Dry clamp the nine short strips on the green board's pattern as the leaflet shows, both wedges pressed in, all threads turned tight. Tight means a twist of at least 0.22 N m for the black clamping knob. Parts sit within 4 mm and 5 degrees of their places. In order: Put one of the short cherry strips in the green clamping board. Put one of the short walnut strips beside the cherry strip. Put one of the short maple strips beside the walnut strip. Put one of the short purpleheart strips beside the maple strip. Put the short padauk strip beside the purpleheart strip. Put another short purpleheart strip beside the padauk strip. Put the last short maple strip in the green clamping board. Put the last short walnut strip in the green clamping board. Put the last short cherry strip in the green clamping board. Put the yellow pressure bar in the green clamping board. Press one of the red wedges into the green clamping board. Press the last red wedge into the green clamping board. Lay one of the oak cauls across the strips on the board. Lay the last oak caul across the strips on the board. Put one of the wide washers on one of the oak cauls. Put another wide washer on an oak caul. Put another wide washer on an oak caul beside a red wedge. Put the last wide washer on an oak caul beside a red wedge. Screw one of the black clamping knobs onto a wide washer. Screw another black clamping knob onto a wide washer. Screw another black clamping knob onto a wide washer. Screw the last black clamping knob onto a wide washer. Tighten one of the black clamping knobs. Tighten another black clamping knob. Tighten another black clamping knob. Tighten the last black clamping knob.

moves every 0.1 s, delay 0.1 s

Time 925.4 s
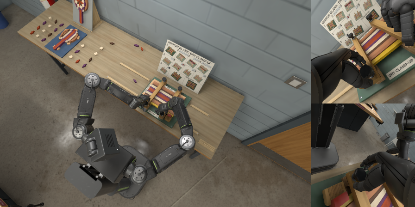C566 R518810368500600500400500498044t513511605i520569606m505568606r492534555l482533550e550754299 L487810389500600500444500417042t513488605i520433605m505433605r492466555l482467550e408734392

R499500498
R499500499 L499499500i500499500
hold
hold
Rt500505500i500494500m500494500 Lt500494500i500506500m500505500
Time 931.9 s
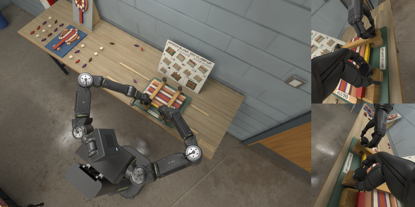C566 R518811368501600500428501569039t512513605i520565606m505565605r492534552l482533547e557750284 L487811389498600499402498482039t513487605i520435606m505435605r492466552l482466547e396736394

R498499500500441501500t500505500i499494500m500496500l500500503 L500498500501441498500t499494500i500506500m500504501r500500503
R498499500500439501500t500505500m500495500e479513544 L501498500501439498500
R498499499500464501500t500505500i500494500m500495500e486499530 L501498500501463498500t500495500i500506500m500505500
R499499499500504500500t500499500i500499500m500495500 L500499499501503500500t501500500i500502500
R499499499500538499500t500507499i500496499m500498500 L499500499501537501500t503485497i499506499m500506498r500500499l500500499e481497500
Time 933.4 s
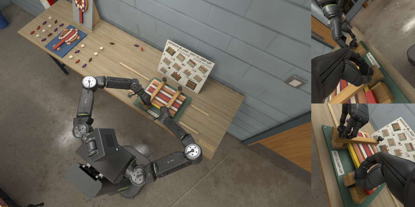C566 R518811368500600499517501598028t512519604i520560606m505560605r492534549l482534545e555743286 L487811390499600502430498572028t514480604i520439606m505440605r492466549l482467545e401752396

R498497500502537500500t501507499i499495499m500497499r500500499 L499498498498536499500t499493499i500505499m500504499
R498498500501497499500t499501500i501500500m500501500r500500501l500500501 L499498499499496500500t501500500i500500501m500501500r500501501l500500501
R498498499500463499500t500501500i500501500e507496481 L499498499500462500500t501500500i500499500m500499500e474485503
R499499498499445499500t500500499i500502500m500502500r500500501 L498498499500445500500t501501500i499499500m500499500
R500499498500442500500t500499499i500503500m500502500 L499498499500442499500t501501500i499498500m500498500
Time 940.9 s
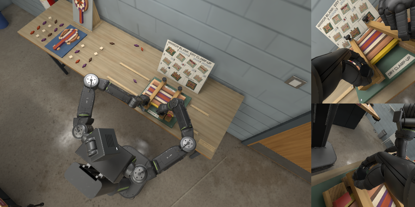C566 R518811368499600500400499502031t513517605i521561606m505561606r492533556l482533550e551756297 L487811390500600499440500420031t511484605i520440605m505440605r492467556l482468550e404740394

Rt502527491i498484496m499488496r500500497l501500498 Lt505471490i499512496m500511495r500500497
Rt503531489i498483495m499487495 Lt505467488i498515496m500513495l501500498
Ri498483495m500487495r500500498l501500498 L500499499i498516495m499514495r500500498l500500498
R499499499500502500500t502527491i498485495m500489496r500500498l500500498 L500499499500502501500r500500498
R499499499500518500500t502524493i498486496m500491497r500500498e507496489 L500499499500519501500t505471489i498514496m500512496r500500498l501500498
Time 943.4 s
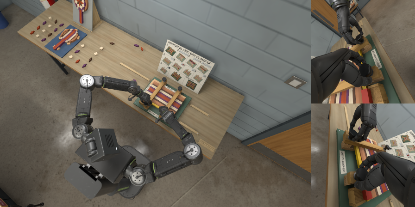C566 R518811368501600499461501592039t511514605i520566606m505565605r492535548l482535544e556740283 L487811390498600501402498521038t513485604i520434605m504436605r492465547l482465543e396740395

R500499500501454501500m501500500r500499505l501499504 L499498497500455499500i500501500r499501505l500501503e500486497
R499500499500450501500i500499500m500499500l500500503 L500499497499451499500m501500500r499501504
R499500500500445501500t501502500i500497500r500500505l501499504 L500498499500445499500t499499500i500501500m501501500r500500507l500501505
R498499500500441501500t500505500i500493500m500495500r500500503l500499503 L501498500501440498500t499495500i500505500m501505500r500500505
R498499499500440501500t500505500i500493500m500495500e480516541 L501497500502440498500m500505500
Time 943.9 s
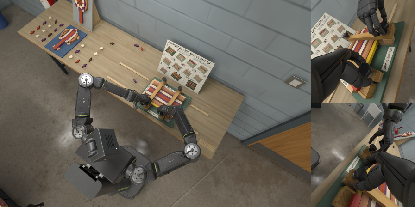C566 R518811368501600500412501547038t512514605i520564606m505565605r492534555l482533549e556752287 L486811389498600499410498456038t513486604i520435605m505436605r492467554l482467548e397738394

R498499499500467501500t500505500i500494500m500495500 L501498500501467498500t500495500i500505500m500505500
R499499499500507500500t500502499i499496499m500499499 L500499499501507499500t501498500i500501500m500501500
R499499499500541499500t500515497i499491498m500494498r500500498l500500499e512486474 L499499499500540500500t503484497i499506499m500506498r500500498l501500499e478496500
R500499498500556499500t502526492i498486496m500489496l501500498 L498500498500556501500t505472491i498511497m499511496l501500498
R500499499501558500500t504532488i498483495m500486495r500500497e510470472 L499499498500558500500t504468488i498516495m499514494r500500497
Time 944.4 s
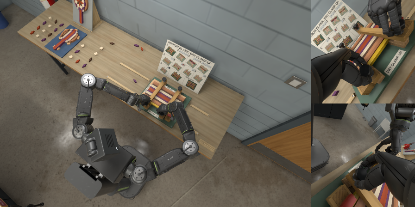C566 R518811368501600499408501538029t512518604i521559606m505560605r492534555l482533550e554754292 L487811389499600500415499447029t513482605i520439605m505440605r492466555l482467549e400740394

R500499499501554501500t504530489l501501498 L500499499500555499500t503471489l501500498e492497499
R499498499502551501500t504528490i497483495r500500498l501500498 L500498500500551498500t503471489i499520494m500517494r500500498l501500498
R499499498501549501500t504526491i496484495m499488496r500500498l500500498e496469496 L500498500500549498500t502472490i499519495m501516495r500500498
R498499498501549501500t503522493i496486496m499489497r500500498l500500498 L500498499499549499500t502474491i498517496m501514495r500500498l500500498
R498499499500552501500t503518495i497488497m499491498r500500498l500500498 L500499499499552499500t501477493i498514497m500512496r500500498l500500498
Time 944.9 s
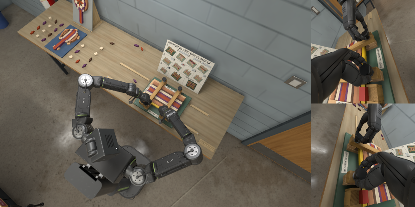C566 R518811368501600499463501593027t512519604i521559606m505560605r492534551l483533546e555739284 L487811390499600501403499523028t513480604i521439605m505440605r492467551l483467546e395741395

R499499499501556500500t503515496i498489497m500493498r500500498 L500499498499557500500t501481494i498512497m499511496r500500498
R499499500501560499500t504512497i498490498m500493498r500500498l500501498 L499499498499560499500t500484496i499510498m500509497r500500498l500499498
R500498500501560499500t503510498i498491498m500494498l500500499e487505532 L499499498499560500500t500487497i499509498m500508498e547516497
R499498500501533499500t501505499i499496499m500497499 L499498498499532499500t500494499i500504499m500504499l501500500
R499499499501493499500t499501500i500501500m500501500r500500501l500500501 L499498499500493500500t501500500i500499500m499500500r500500501l500501501
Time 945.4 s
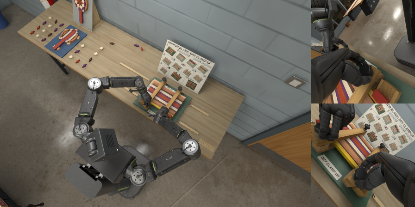C566 R518811368499600500543501590029t512518604i520559606m505560605r492533549l482533544e553740290 L487811389500600500452500588029t512481605i520439605m505440605r492467549l482466544e405755396

R499499498500460499500t499501500m500502500l500500501e509498479 L498499499500460500500t501500500m500499500e472486502
R499499498499444500500t499500500i500502500m500503500 L498499499500444500500t501501500i500498500m500498500
R500499498500443500500t499499500i500502500m500502500 L499499499500442499500t501501500i500498500m500498500
R500499500501446501500t500497500i500503500m500503500 L500499499500445499500t500503500i500496500m500497500e481463496
R500498501502450501500t501496500i500505500m500505500r500500503l500500501e506520494 L500498499500448499500t500505500i499495500m500496500r500500502l500500501
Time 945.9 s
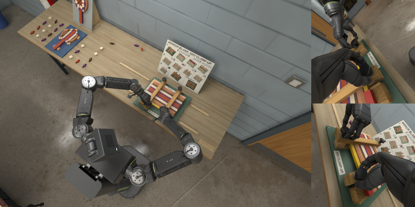C566 R517811367501600498486502599034t511517604i520563606m505564605r492533550l482533545e555738285 L487811390499600501411498546034t513483605i521436606m505437606r492467550l482467545e398748396

R501497502502452501500i500503499m501504500l500500503e508540496 L499498498499452499500t500504500i499498500m500498500l500499503e502458492
R501498500501453501500i500501499m501500500 L499498497499454499500t500502500i500501500r500499504l500500503e500482496
R501499499500451501500i499499500m500497500r500500502l500500502 L499499497500452499500l500500503
R499500499500446501500 L500498499501446498500i500502500m501501500r500499503
R497500500500442501500t500505500i500495500m500496500r500500503l500500502 L501498500501441498500t500494500i500505500m501506500l500500502
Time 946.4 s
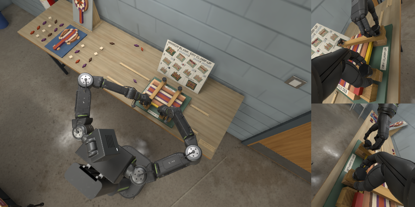C566 R518811368501600500424501564040t512513604i520566605m505566605r492533553l482533548e557750284 L486811389498600499403498476040t513487605i520434606m505434606r492466554l482467548e396736394

R498500499500439501500i500495500m500495500e480517542 L501498500501439498500t500495500i500506500e530508501
R498499499500449501500t500505500i500495500m500495500 L501498500501449499500t500495500i500506500m500506500
R499499499500469501500t500499500i500495500m500495500e486498525 L500498499502469499500t500500499i500501500m500502500
Rt501506499i500497499m500498499 Lt501487497i499505498m499506497l501500499
Rt501519495i499491497m500493497r500500498l501500499 Lt503474492i498511497m499511495r499500498l501500498
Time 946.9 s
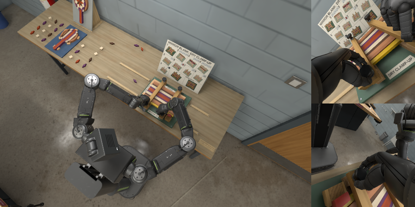C566 R518811368499600500400499500032t513516605i520561606m505560605r492533556l482533550e551757298 L487811390500600500442500419032t512484604i520439606m506440606r492466555l482467550e405739394

Rt503530490i498486496m500488495l501500498 Lt504467488i498516495m499514494
Rt503532488i498485496m500487495r500500497 Lt503476493i498512497m500510497r500500498l500500498
Rt503532488i498483495m500486495l500500498 Lr500500498l500500498
R499498499500503499500r500500498l500500498 L500499499500503500500t504479494i498510498m500508497r500500498
R499499499500520499500t503530488r500500498 L500499499500520500500i499510498m500508497r500500498l501499498
R499499499500540499500t503529490i498485496m500487496r500500498l500500498 L499499499500540500500t503480495i499509498m500507498r500500498e475497501
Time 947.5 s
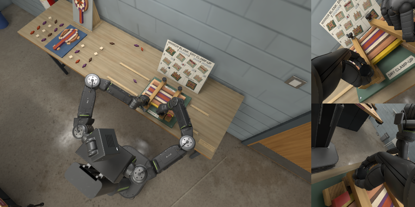C566 R518811368500600500400500501028t512519604i520560605m505559605r492533552l482533547e551755297 L487811389500600500441500419028t512482604i520440605m505441605r492466552l482467546e405739394

R499499498500554500500t503526492i498486497m499489497r500500498 L499499499500554500500t503478494i499510497m500508497r500500498l500500498
R499499498501559500500t503523493i499488497m499490497r500500498l500501498 L499500499499559500500t502481495i499510498m501507498r500500498l500500498
R499499499501556501500t503520495i499490498m500492498r500501498e510474471 L499499499499556500500t502480494i499511497m501509497r500499498
R499499499502552501500t503517496i499491498m500493498l500501498 L500499499500551499500t502478493i498514497m500511496r500499498l500499499e494501500
R500499499501549501500t503514497i499493499m500495499 L500499499500548499500t503476492i498515496m500513495
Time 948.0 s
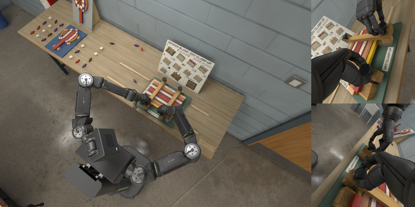C566 R518811368501600499430501571028t511518604i521559605m505559605r492534549l482534544e556746284 L487811389498600500401498484028t513480604i520439605m505440605r492465548l482466544e396736394

R499499498501548500500r499501499l500501499e495469499 L500499499500548499500r500499499
R498499498500548501500t503518496i498491498m500493498 L500499499499550499500t502475492m500512496
R498499498500552501500t503520494i498489497m500491497 L499499499499554499500l500499500
R499499499501557500500t504521494i498488497r500501499 L499499498499557499500
R499499500501561500500t505520494m499490496e491507526 L499499498499560499500t501477492m501511496e540524499
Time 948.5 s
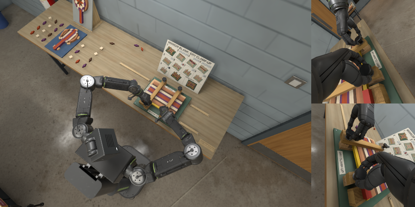C566 R518811368500600499496501600028t511519604i520560605m505560605r491535548l482535543e555739285 L487811390499600500417499555028t514480604i520439605m504441605r492464547l482465543e399751396

R499498500501558499500t504517496i499490498m499491497 L499499498499557499500t500482494i498511497m501509497
R498499500501525499500t501507499i499496500m500497500e488503524 L499499498500525500500t500493498i499504499m500504499e523501498
R498499499500486499500t499500500i500501500m501501501r500499501 L498499499501486500500t501500500i500499500m499500500
R499499499500455499500t499500500i500502500m501502501 L498499499501455500500t501500500i500498500m499499500e469483502
R499500498499443500500t500500499i500503500m501503500 L498499499500443500500t501501500i500498500m500498500
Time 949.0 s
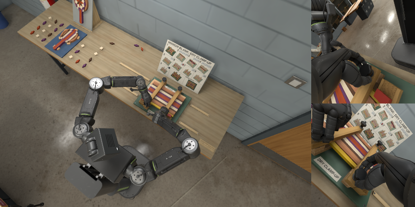C566 R518811368500600500540500592030t511517605i520561606m505560606r492535547l482535543e553740291 L487811390500600500449500586030t513482604i520438605m504440605r492464547l482465543e407753395

R499499499500443500500t500498500i500502500m500502500 L499498499500442499500t501501500i500498500m500498500
R500498500501447501500t500496500i500504500m500503499e503501491 L499498499500446499500t501503500i500496500m500497500e484460495
R501497501502451501500i500502500m500503499e507523492 L500498499500449498500i500497500m500497499
R501498501502453501500e508541497 L499498498500453499500t500504500i500499500m500498500r500500501l500501501e505458491
R501499499501455501500t501499500m499500500r500500503l500499501 L499499496500456499500t500502500i500501500m501499500l500502504e502483496
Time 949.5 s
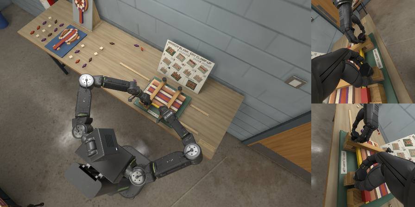C566 R517811368501600499462501592038t511514604i520565606m505565605r492535548l482535543e556740283 L487811390499600501402499521037t514485604i520434605m504436605r492464547l482465543e396739394

R500500499500452501500m500499500r500499503l500498504 L499499496500453499500t499501500r500502505l500501503e498512503
R499500500500446501500t501501500i500499500r500499506l501498507 L500499499500447498500t499499500r500502507l501501505
R497499500500441501500t501505500i500494500m500495500r500500505 L500498502501441498500t499495500i500505500m500505500l501501504
R498499499500439501500e480512542 L501497502501439498500
R499499499500464501500t501505500i500494500m500495500l500500501 L501498500501463499500t500496500i500505500m500505500
